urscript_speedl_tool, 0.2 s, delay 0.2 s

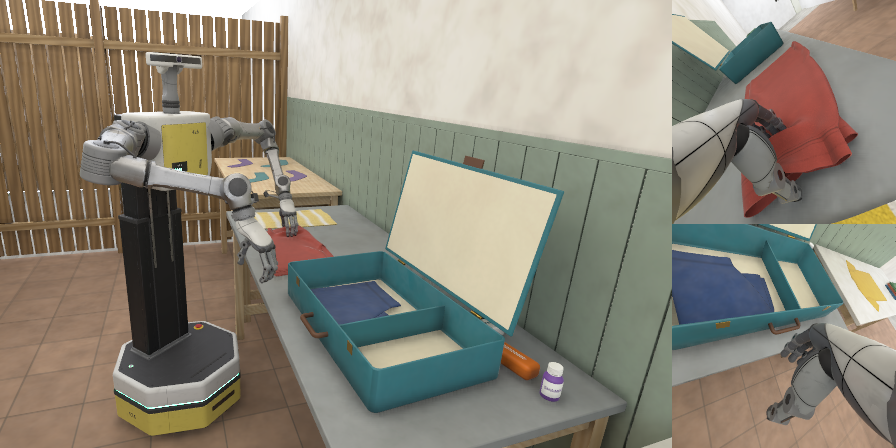R -206 502 1136, -23 97 13, 84 26 -48, 79, tips 11 3 134, 25 99 135, 7 98 135, -11 100 132. L -206 669 1958, 2 100 -4, -40 4 92, 89, tips 10 1 134, 25 -102 135, 7 -105 135, -12 -104 132. Base. Camera 685, 1 30 95, 100 -5 0

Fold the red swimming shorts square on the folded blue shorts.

speedl(in_tool([0.000, 0.000, 0.000, 0.00, 0.00, 0.00]), a=5) # right
rq_move(61) # right
set_thumb([0.000, 0.000, 0.000]) # right
set_index([0.000, 0.000, 0.000]) # right
set_middle([0.000, 0.000, 0.000]) # right
set_ring([0.000, 0.000, 0.000]) # right
speedl(in_tool([0.001, -0.015, 0.001, 0.03, 0.00, 0.01]), a=5) # left
rq_move(89) # left
set_thumb([0.002, -0.005, -0.001]) # left
set_index([0.000, 0.000, 0.000]) # left
set_middle([0.000, 0.005, -0.001]) # left
set_ring([0.000, 0.012, 0.000]) # left
set_base([0.000, 0.000, 0.00])
